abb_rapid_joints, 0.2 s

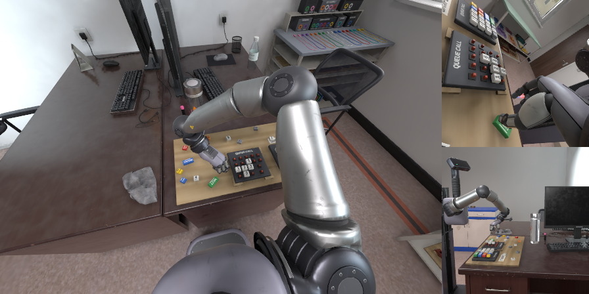R joints 121 10 46 99 137 94 17, 367 -68 78, -9 -8 -99, -72 -68 12, 23, tips 12 15 104, 13 64 105, 6 37 62, -8 34 55. Torso joints 670. Base. Camera 121 -17 572, 56 -13 -82, -22 -97 0
MoveAbsJ [120.6,9.9,45.6,98.7,136.5,94.0,17.4], vmax, fine, tool0;
g_MoveTo 23.1;
Set_thumb [12.4,14.7,104.4];
Set_index [12.6,63.9,105.5];
Set_middle [5.6,36.7,61.9];
Set_ring [-8.5,33.9,55.2];
Set_torso [669.8];
Set_base [0.0,0.0,0.0];

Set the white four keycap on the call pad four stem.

MoveAbsJ [120.0,0.7,51.6,99.1,127.5,92.9,8.1], vmax, fine, tool0;
g_MoveTo 23.5;
Set_thumb [12.5,14.3,104.4];
Set_index [12.6,64.4,105.4];
Set_middle [5.6,36.6,61.7];
Set_ring [-8.5,33.9,55.3];
Set_base [0.0,0.2,0.0];
